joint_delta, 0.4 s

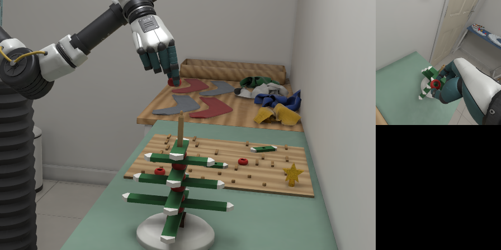R joints 44 48 89 11 -104 76, 502 -609 311, 34 2 -94, 5 -100 -1, 12, tips 15 28 124, 15 66 125, 6 45 63, -10 43 56, -22 42 51. Torso joints 304. Base. Camera 299 -1671 513, 21 94 -27, 98 -20 5

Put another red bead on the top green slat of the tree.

R590497321382535531488t502516496i502484495m500499500r500500500l501499500 B500500500
